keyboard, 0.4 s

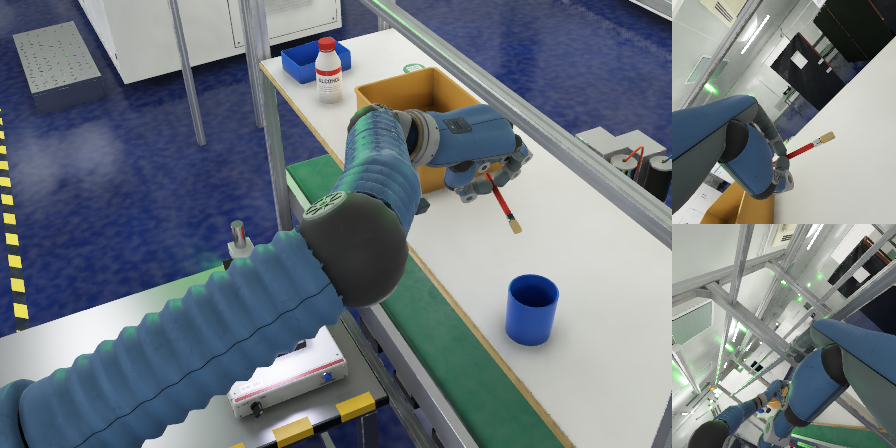R 250 483 310, -56 6 83, 82 -13 56, 154, tips 26 -17 196, 37 167 199, 7 168 200, -22 168 194. L 230 777 1042, 26 89 38, -88 38 -29, 0, tips 30 -61 176, 33 -90 178, 11 -72 101, -19 -69 90. Camera 885, -4 63 77, 100 6 0

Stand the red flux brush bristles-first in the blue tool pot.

R> d1 s1 L> d16 r50 s55 i15 e3 l1 thumb 0 -1 0
